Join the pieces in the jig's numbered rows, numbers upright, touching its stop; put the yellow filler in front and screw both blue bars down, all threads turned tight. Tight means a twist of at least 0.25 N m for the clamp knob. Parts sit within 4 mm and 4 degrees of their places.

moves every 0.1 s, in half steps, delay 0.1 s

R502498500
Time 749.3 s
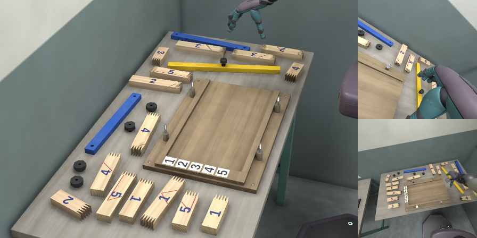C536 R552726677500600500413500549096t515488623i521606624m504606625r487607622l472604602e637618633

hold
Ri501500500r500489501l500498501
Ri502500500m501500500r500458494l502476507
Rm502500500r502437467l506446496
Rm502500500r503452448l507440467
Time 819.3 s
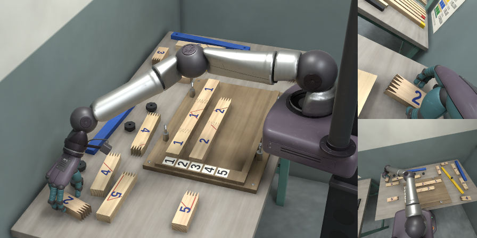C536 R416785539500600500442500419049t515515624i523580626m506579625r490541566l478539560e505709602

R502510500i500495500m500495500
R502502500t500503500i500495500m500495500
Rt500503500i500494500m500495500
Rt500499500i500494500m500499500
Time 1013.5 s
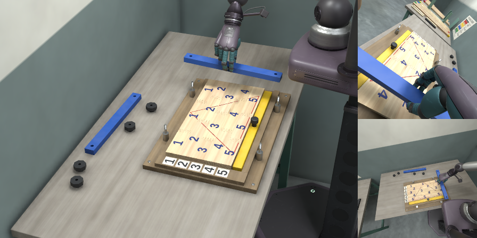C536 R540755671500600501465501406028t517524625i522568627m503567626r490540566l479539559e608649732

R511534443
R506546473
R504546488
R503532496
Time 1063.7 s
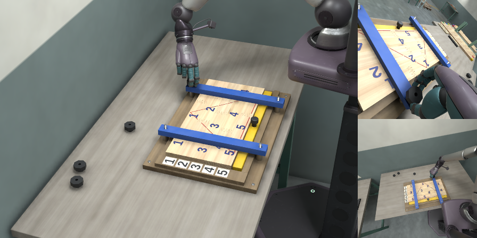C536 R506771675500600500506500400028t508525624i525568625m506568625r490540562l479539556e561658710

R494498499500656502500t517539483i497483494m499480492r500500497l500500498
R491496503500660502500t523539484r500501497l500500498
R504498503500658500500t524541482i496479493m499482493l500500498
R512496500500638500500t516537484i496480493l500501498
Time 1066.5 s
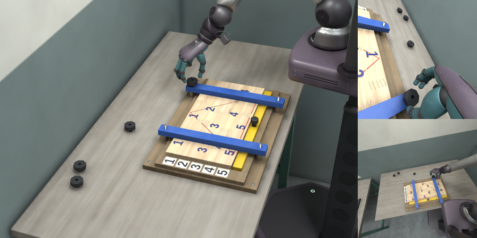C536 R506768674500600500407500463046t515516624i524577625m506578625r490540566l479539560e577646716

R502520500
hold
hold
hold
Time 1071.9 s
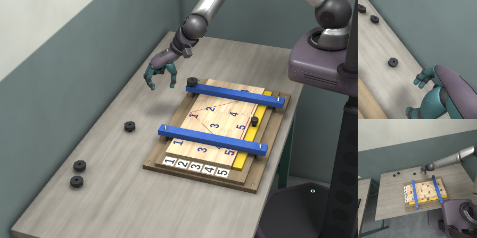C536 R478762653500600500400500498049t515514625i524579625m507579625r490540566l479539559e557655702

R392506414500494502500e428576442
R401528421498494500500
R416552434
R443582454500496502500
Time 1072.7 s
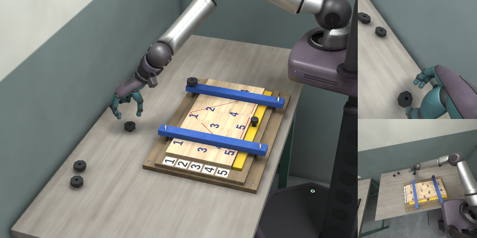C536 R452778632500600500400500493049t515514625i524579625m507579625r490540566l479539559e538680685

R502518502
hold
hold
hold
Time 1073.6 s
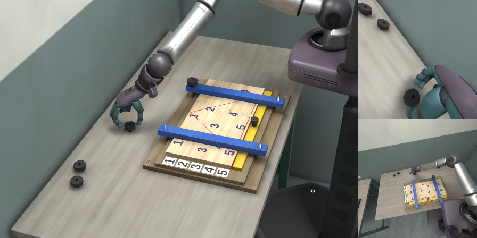C536 R452785632500600500400500493049t515514625i524579625m507579625r490540566l479539559e536684684

hold
hold
hold
Rt500505500i500495501m500495501
hold
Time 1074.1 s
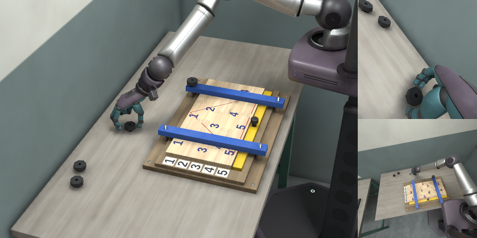C536 R452788632500600500400500493049t515514625i524579625m507579625r490540566l479539559e536686683

Rt500505500i500495500m500495500
Rt500505500i500494500m500494500
Rt500504500i500494500m500494500
Rt500505500i500494500m500494500
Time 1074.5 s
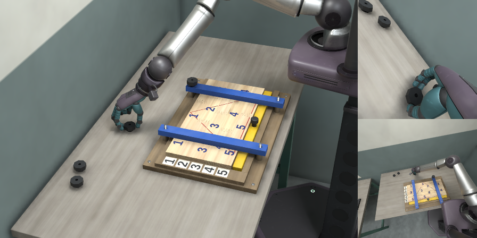C536 R452788632500600500400500493035t515521625i524571626m507571626r490540566l479539559e536686684

Rt500505499i499497499m500497499
R502498500t501516496i499494498m499494497r500500498l500500498
Rt502525493i498490497m499490496r500500497
Rt502527492i498487496m499488495r500500497l500500497
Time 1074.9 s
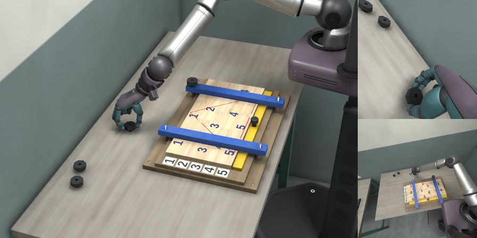C536 R452788632500600500400500493032t515522624i524569625m506569625r490540565l479539558e536686683

R502494500i498486496m500487495r500500497
R502482500t502522494i499487497m500488496r500500497l501501498
R502462500t502518496i499490498m500491497r500500497l501501498
R504432501r500500497l500501498
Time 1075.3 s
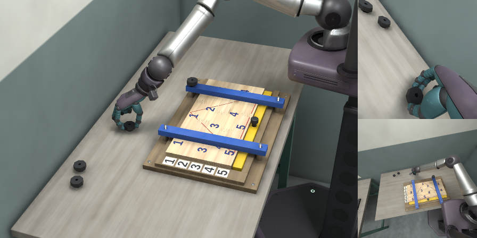C536 R452787632500600500400500493031t515523624i524569625m506569625r490540561l479540556e536686684

R506402501t502519495l500500498
R512378498r500501497l500500498
R524370492
R550384480500498500500
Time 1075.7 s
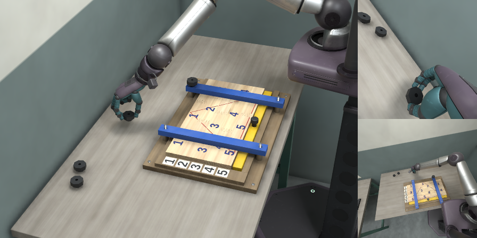C536 R452774632500600500400500493031t515523624i524569625m506569625r490540558l479540553e539677686

R576408466r499501499l500501499
R605442454500496500500
R620470447
R631488442500496498500r500502499l500501499
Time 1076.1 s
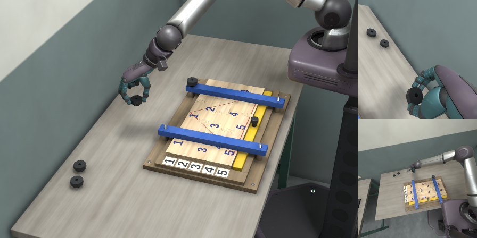C536 R462758627499600500400499492031t515523624i524569625m506569625r490541556l478541552e545663687

R633496441500496498500t502520495i499489497e525452482
R636498439500496498500t502523494i498488497m500489497
R636500439500496500500t503525493i498487497m500488496
R635500441500496500500t503526492i498486496
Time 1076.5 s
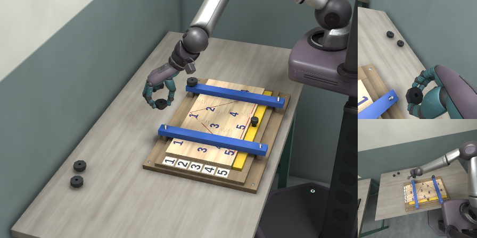C536 R482757618500600500400500490031t515523624i524569625m506569625r490543556l478542551e550654684

R635500441500496500500t502519495i499490497m500491497
R635498441500496498500e510476465
R635498441500496498500e506482461
R633498441500496498500i498490498e503486456
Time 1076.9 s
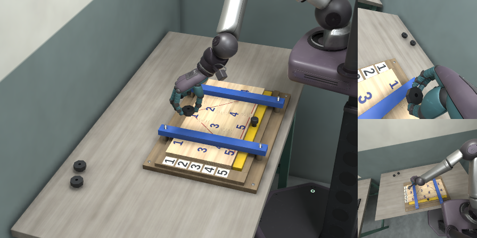C536 R504757608499600500401499488031t515522624i524569625m506569625r490543556l478542551e553648679

R633498441500496500500e502490448
R633498441500496500500t502520495e500492439
R635498441500496500500e499496433
R636500439500496500500i499489497
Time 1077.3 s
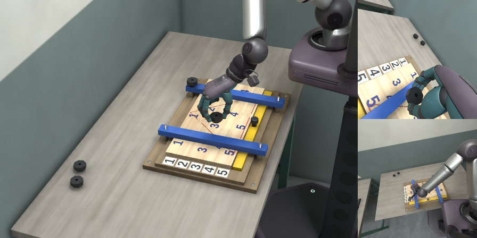C536 R525757598500600500401500486031t515523624i524569626m506569625r490543556l478542551e553646671

R633500441500496500500t502519495i499490497
R620502447500496500500
R602506456500496498500t502520495
R572522471t503523494i498488497m500489496
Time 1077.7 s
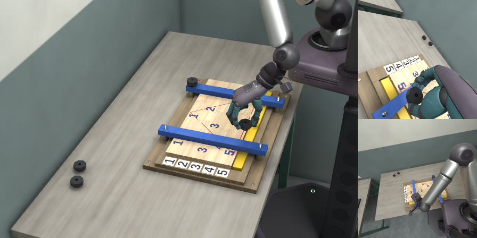C536 R546757589499600500401499484031t515522624i524569625m506569625r490543556l478542551e553646658

R543538485t502519495i498490498m500491497
R519546493
R508546499
R504530501
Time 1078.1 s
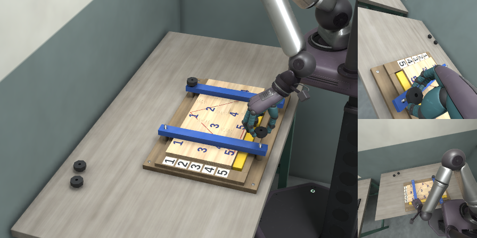C536 R555762585500600500402500483031t515522624i524569626m507569625r490543556l478542551e552650649

R502516500
Re492512499
hold
hold
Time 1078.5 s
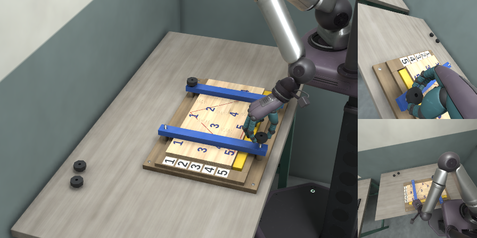C536 R556766585500600500402500483031t515522624i524569626m507569625r490543556l478542551e549653647

hold
R502502502
R502506502
R502508502
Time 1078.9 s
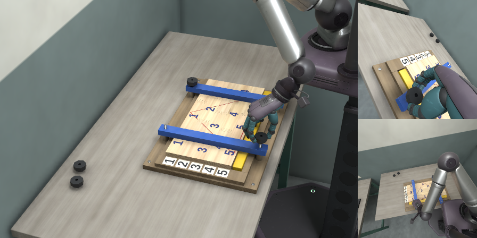C536 R555766584500600500402500483031t515522624i524569626m507569625r490543556l478542551e549654647

R502508502
R502508502
R502508502
R504510501
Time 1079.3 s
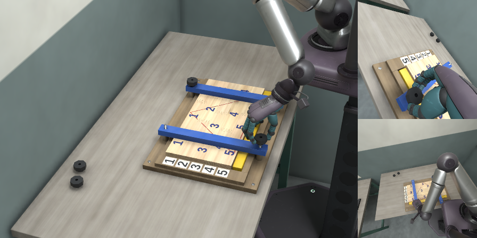C536 R555767585500600500402500483031t515522624i524569626m507569625r490543556l478542551e549655647

R502510500
hold
hold
R502500502
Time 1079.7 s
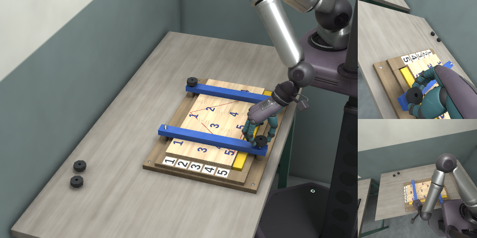C536 R555769585500600500402500483031t515522624i524569626m507569625r490543556l478542551e548656646

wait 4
R502500502
hold
hold
hold
R502502500500522502500
R502504500500548502500
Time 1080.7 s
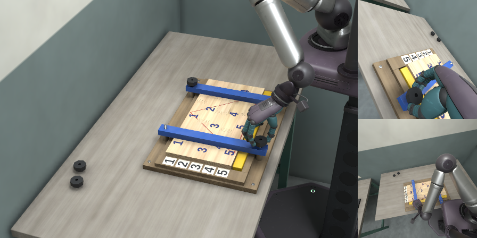C536 R555769585500600500401500483031t515522624i524569626m507569625r490543556l478542551e548656646

R500504500500588500500
R500504500500620500500t503521495i499490497m499491497
R500502500500644500500t504524494i499489497m499490497
R502502500500654500500t505527493i499489497e491562442
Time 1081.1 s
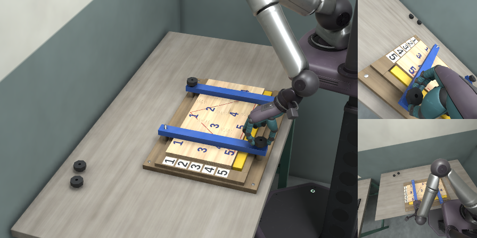C536 R555770585500600499405500530031t513521624i524567625m506568625r490543556l478542551e548660638

R502502500500656500500t506529492m500490497
R500502500500658500500t507528492m500489496
R500502500500658500500t508528492
R498502500500654500500
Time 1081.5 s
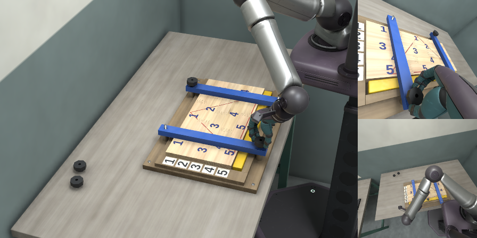C536 R556770585500600499461500592030t512522624i524567625m506568625r490543556l478542551e546669630

R498500500500636498500
R496500501500610498500t508527492i498487496
R496500501500572500500
hold
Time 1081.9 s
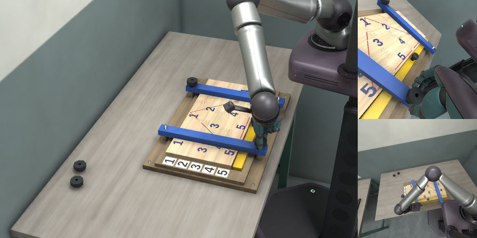C536 R556770585500600500532500595030t513523624i524568625m506569625r490543556l478542551e543675633

hold
hold
Rt509526492
hold
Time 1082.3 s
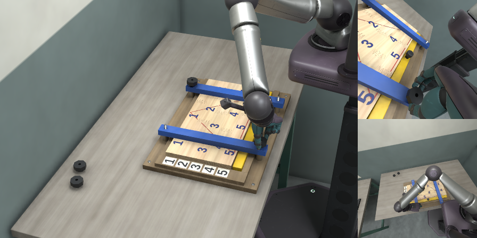C536 R556770585500600501542499591030t513523624i524568625m506569625r490543556l478542551e542676634

R497502504t504513497i499493498m500494498
R498506510t499500500i500499500m500499500
R495508521498496500500t499498500i500502500m500502500
R483508540500488500500t500497500i500504500m500504500
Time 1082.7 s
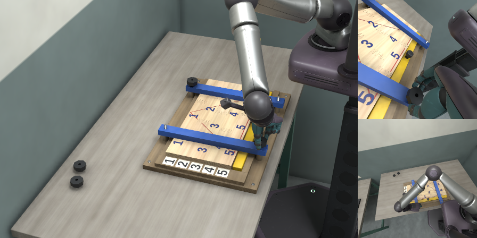C536 R556770585500600500542500591033t512521624i524569625m506569625r490543556l478542551e542676634

R481504558500478500500t502495500i500508500m500509500r500499502l500499501
R490502571500474500500t504498500i500507500m500507500r500496503l501497503
R511500571500472500500t505503500r500499505l501498506
R533500560500472500500t502508500r500499504l500500504
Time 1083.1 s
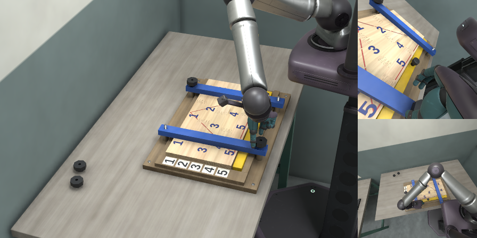C536 R553771593500600500532500595054t516508625i524577625m506577625r490540558l478540553e541674639

R547500532500470500500t499509499r500501505l500500503
R555500501500470500500t496508499
R544500469500470500500r500500502l500500502
R521500445500470500500t493499500r500500502
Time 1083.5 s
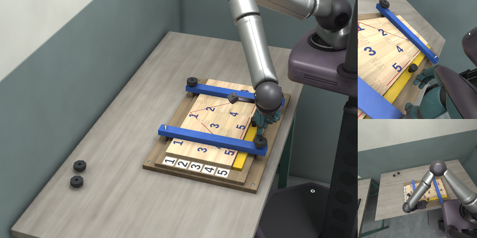C536 R559771599500600500518500598040t520522623i524577625m506578625r490541564l478540557e541671642

R492500436500470500500t494494501
R463502441500470500500t497489502r500500502l501500501
R445502463500470500500t502486502r500499501
R433500491500472502500t508488502
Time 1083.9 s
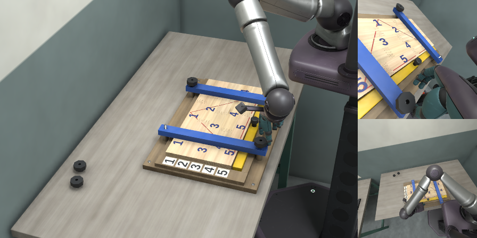C536 R559771590501600500501500600042t505521623i524577625m506578625r490541566l478540559e544672634

R438500522500472502500t512494501l500499501
R452498547500472502500t512501501
R478500561500472500500t509507500
R504500563500472500500t504510500
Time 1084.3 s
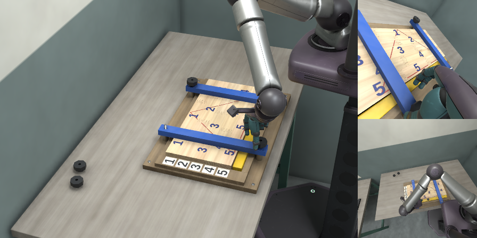C536 R550772592500600500486500599057t518505625i524577625m506578625r490540566l478539560e543672635

R527500549500470500500t500511500e498484526
R547500524500470500500t496510500
R552500490500470500500
R543500458500470500500t493502500
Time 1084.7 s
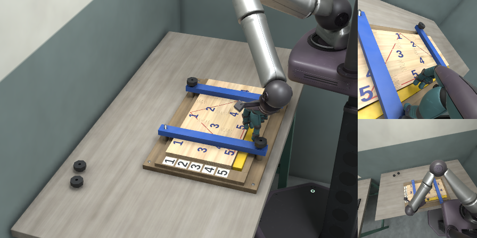C536 R553772599500600500471500596042t522520624i524577625m506578625r490540566l478539560e543668641

R522500439500470500500t493496500
R495500430500470500500t495490501
R469500438498470500500t500485501
R446500459498470502500t506484502
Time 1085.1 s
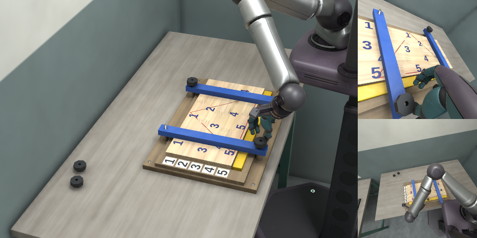C536 R557772591501600501456500590038t504524623i524577625m506578625r490540566l478539560e545669634

R435500487498472502500t512491501
R436500520500472502500t515499501
R452498545500472502500t512507501
R474498559500472500500t506511500
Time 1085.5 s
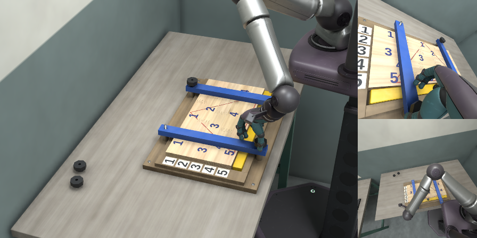C536 R547772588500600500442500582059t517504624i524577625m506578625r490540566l478539560e545669634

R503498555500472500500t501512500
R532500542500472500500t497510500
R550500514500470500500t495506500
R557500483500470500500t493502500
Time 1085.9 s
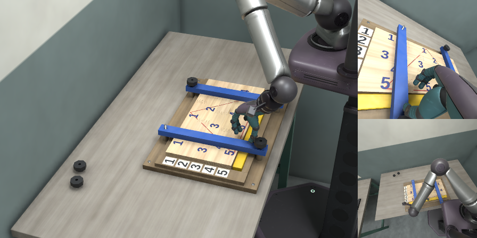C536 R548772597500600500430500571041t523522624i524578625m506578625r490540566l478539560e544664642

R548502455500468500500t491497500
R529502436500468500500t493491501
R501502431500470500500t498486502
R471500439500470502500t505485502
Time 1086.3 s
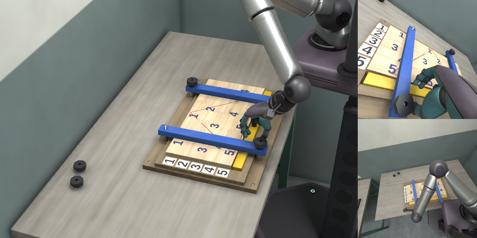C536 R553772591500600500420500560038t505525622i524577625m506578625r490540566l478539560e546664637

R450500457498472502500t511490502
R435498485498472502500t515499502e491498529
R439498516500472502500t514508501e488490549
R451498541500472500500t508513500
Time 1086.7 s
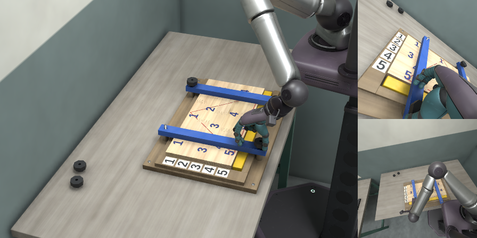C536 R547772584500600500411500546060t516502624i524577625m506578625r490540566l478539560e546665636

R478498551500472500500t502515500
R510498552500470500500t498512499
R539500537500470500500t496507500
R559500510500470500500t494502500
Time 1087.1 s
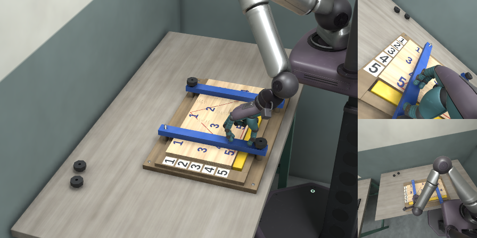C536 R542772591500600500406500533042t524521624i524578625m506578625r490540566l478539560e545662645

R562502480500470500500t492497500
R556502454500470500500t492492501
R534502439500468500500t497487502
R505500432498470500500t503486502
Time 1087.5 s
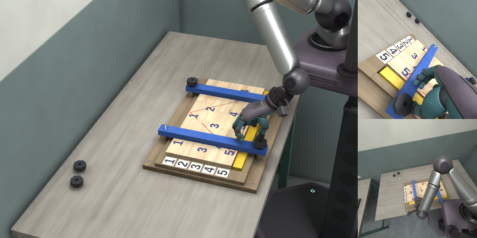C536 R551772590500600501402500518037t507526623i524578625m506578625r490540566l478539560e546660643

R476498437498470502500t510489502
R450498456498472502500t514498501
R438498484500472502500t515508501
R437498512500472502500t510515500e489492555
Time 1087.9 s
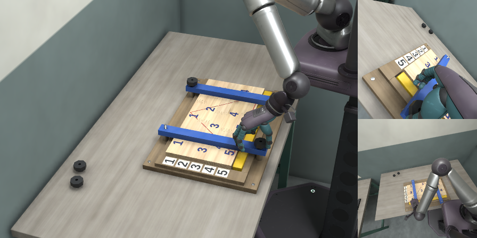C536 R548772580500600500400500501062t514500624i524578625m506578625r490540566l478539560e546661640

R452498535500472502500t504519500
R483498552500470500500t498516499
R517500555500470500500t493511500
R551500545500470500500
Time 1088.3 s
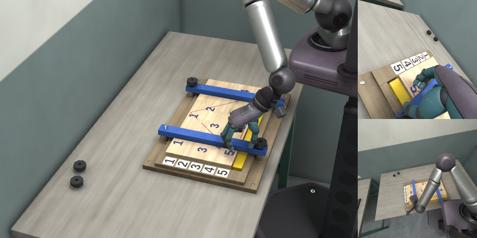C536 R541772585500600501401500486042t523521624i524578625m506578625r490540566l478539560e545659649

R572498516498470500500t493499500
R584494483498470500500t494495500
R574492467500474500500t497491501
R550492470t501491501
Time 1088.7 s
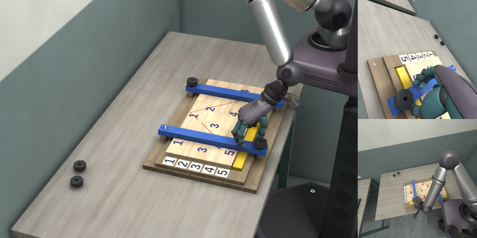C536 R551772588500600500404500471039t510523623i524578625m506578625r490540566l478539560e546657652

Rt506493501e498506486
R509498495t504497501
Rt502499500
Rt501501500
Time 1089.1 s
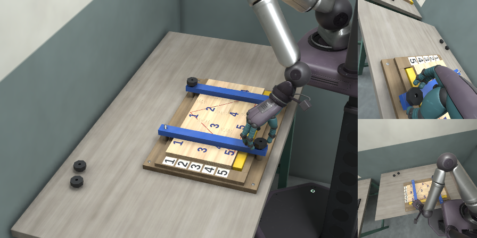C536 R555771585500600500406500466047t515515624i524578625m506578625r490540566l478539560e547657649

Rt500506500i500495500m500495500
R502498500t500505500
R502496500500502500500t500504500i500495500m501495500
R502496500498504500500t500499500i500495500m501495500
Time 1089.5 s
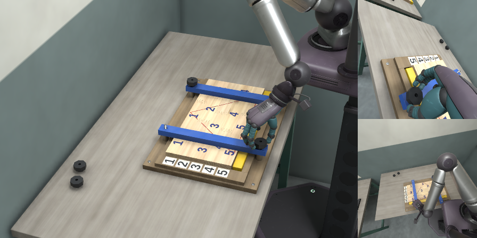C536 R556771585500600500406500466039t515519624i524573625m506573625r490540566l478539560e546657649

Ri500495500m500495500
R502498500500504500500i500495500m500495500
R502500500500504500500i499495500m500495500
Rt500502500i499499500m500499500
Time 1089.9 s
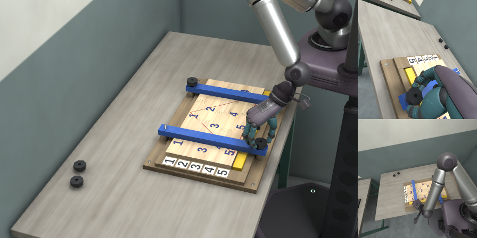C536 R555771585500600500405500468035t515518624i524568626m506568626r490540566l478539560e546657649

R504500501500506500500t501517497i499493498m499493497r500500498l501500499
R504500503500512500500t503532491i498486495m499486494r500500497l501500497
R504498503500522500500t504540485i497480493m499481491r500500497
R502498502500538500500r500500497l501500497
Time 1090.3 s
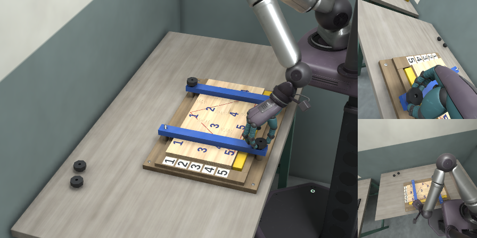C536 R555771585500600500404500472030t515521624i524566625m506567625r490540564l479539558e547657648

R502498502500550500500t505539485i497479493m499479491r500500497
R502498502500554500500r500500497l500500498
R501498504502546500500t508539485r500500497l500500498
R501498504502532500500
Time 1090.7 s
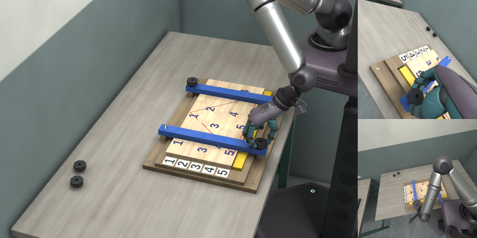C536 R555771584500600499400500496029t510522624i524565625m505567625r490540560l479539555e547659643

Rt511539485i497481493m500478490r500501497l500501498
hold
hold
Rt512540485r499501499l500501499
hold
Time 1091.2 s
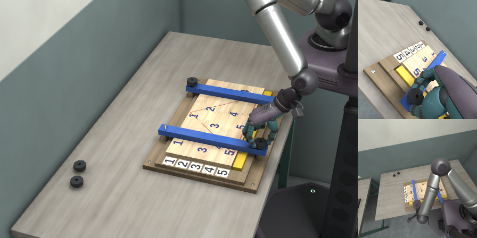C536 R555771584500600500400500506029t510522624i524565625m506567625r490541557l479540552e547660640

R501498504500506500500
R501498504500516500500t513540484r500502499l500501499
R501498504500522500500
R501498504500526500500
R501498504500522500500
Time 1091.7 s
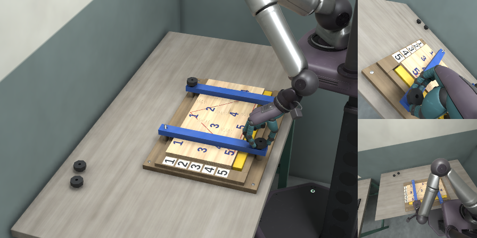C536 R555771584500600500401500513029t510522624i524565625m506567625r490543556l478542551e547661638

Rt514540484
hold
hold
Rt511531491i497485495m500483493
